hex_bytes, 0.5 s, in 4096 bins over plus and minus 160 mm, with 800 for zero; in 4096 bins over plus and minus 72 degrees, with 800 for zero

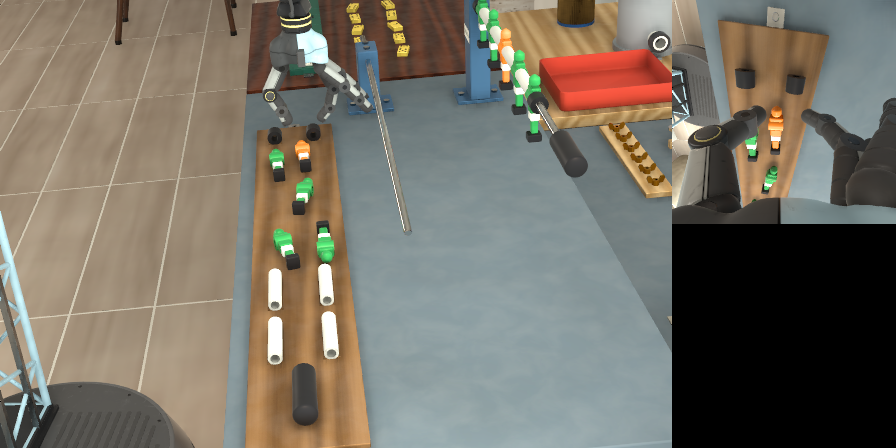R -128 801 1955, -1 100 0, 99 1 11, 48, tips 0 -37 176, 30 124 157, 0 34 178, -30 124 157. Camera 873, -4 48 88, 100 8 0

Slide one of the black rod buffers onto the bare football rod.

9378A384C804808850AF5800800800800800800800800800800800800
